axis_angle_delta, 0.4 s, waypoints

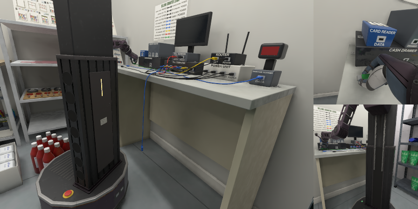R 55 -652 882, 28 -45 -85, -85 -53 0, 6, tips 13 24 104, 14 48 106, 5 38 53, -8 35 47, -18 35 43. Base. Camera -684 530 939, 36 -88 -31, -92 -40 6

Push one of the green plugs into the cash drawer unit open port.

position: 1.3 0.9 -1.6; rotation: -0.54 0.84 0.03 0.1; gripper: 0.0; thumb: 0.2 1.4 -0.4; index: 0.2 -1.4 -0.5; middle: 0.0 0.0 0.0; ring: 0.0 -0.1 0.1; little: 0.0 0.0 0.0
base: 0.0 0.0 0.0
